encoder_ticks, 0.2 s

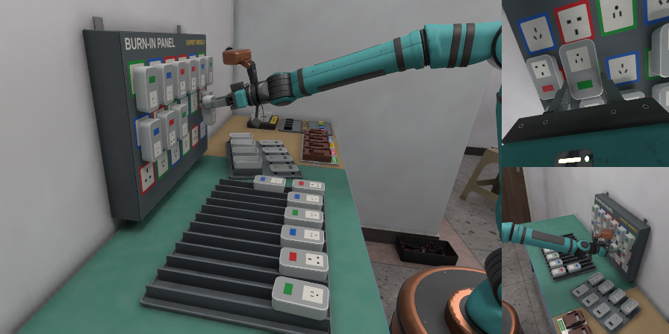R joints 40 12 98 109 16 -113, 799 -538 239, 88 -40 -26, 41 91 0, 53. Camera 927 427 437, -24 -89 -39, -97 25 4
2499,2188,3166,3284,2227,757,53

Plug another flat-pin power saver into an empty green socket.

2498,2194,3158,3282,2226,758,47
